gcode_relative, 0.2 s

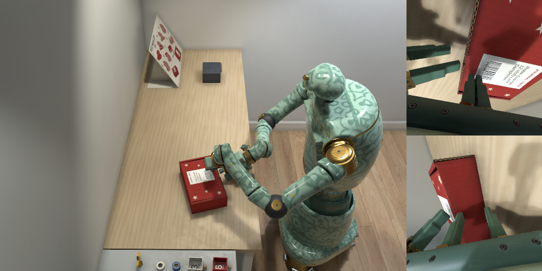R 552 102 50, 81 23 -54, -52 -15 -84, 40. L 606 113 95, 20 -38 -90, 95 30 8, 2. Base. Camera 612 1192 1389, 2 -71 -71, -100 -2 -2

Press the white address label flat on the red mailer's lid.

T1 G91 G1 X-8.2 Y-24.9 Z19.7 A-1.1 B3.1 C-0.1 S39.9
T2 G91 G1 X-7.3 Y22.5 Z27.2 A0.0 B1.0 C2.0 S39.9
